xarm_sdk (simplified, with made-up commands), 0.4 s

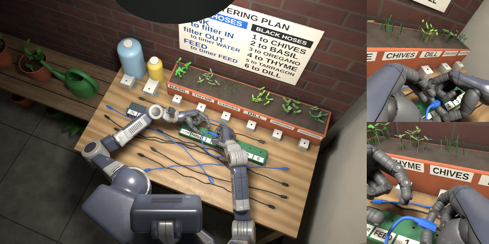R 521 154 948, -10 56 -82, 96 27 7, 2, tips 18 34 106, 19 56 108, 6 45 63, -10 42 56, -22 42 51. L 499 197 1001, -8 -89 -44, -100 8 3, 28, tips 15 -25 124, 24 -68 125, 7 -69 125, -10 -40 66, -21 -39 59. Base. Camera -24 -114 2372, 33 27 -91, 61 -79 -2
right.set_servo_cartesian([520.9, 154.0, 948.4, 175.3, -34.6, 108.5])
right.set_gripper_position(15)
right.move_thumb(17.7, 34.3, 105.9)
right.move_index(18.9, 56.5, 107.7)
right.move_middle(6.4, 45.5, 62.7)
right.move_ring(-10.0, 42.3, 56.0)
right.move_little(-21.9, 41.8, 50.5)
left.set_servo_cartesian([498.7, 197.4, 1000.7, 176.1, -63.9, -91.0])
left.set_gripper_position(251)
left.move_thumb(14.9, -25.1, 124.1)
left.move_index(23.8, -68.1, 125.2)
left.move_middle(6.6, -68.9, 124.8)
left.move_ring(-9.8, -40.4, 65.7)
left.move_little(-21.0, -39.3, 59.5)
base.move(0.0, 0.0, 0.0)

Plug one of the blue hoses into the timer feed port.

right.set_servo_cartesian([518.0, 156.5, 949.0, 176.2, -41.5, 99.3])
right.set_gripper_position(0)
right.move_thumb(18.2, 39.7, 103.7)
right.move_index(19.9, 50.4, 104.4)
right.move_middle(6.4, 45.5, 62.6)
right.move_ring(-10.5, 41.8, 56.7)
right.move_little(-21.5, 41.8, 50.4)
left.set_servo_cartesian([506.1, 191.9, 1002.6, 176.5, -62.3, -93.3])
left.move_thumb(15.0, -25.2, 124.2)
left.move_index(24.4, -68.2, 125.2)
left.move_middle(6.5, -68.9, 124.8)
left.move_ring(-9.8, -40.6, 65.3)
left.move_little(-20.7, -39.3, 59.6)
